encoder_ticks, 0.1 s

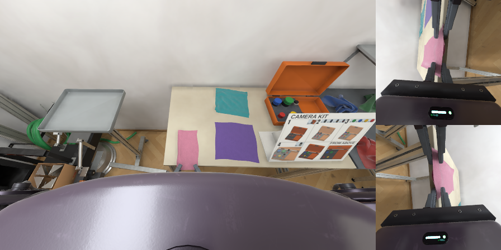R joints -3 35 -96 90 66 -1 -51, 258 -43 6, 85 40 -34, 37 0 93, 12. L joints 5 34 -108 89 72 -6 -47, 258 44 5, 85 -41 -33, -36 0 -93, 14. Torso joints 833. Base. Head 0 60. Camera 118 0 727, 50 0 -87, 0 -100 0
2012,2442,959,3075,2801,2041,1463,12,2107,2434,825,3059,2871,1982,1511,14,833,0,0,2048,2049,2733

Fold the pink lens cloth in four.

2009,2439,959,3068,2805,2048,1464,8,2105,2431,825,3056,2873,1983,1510,7,833,0,0,2048,2049,2733
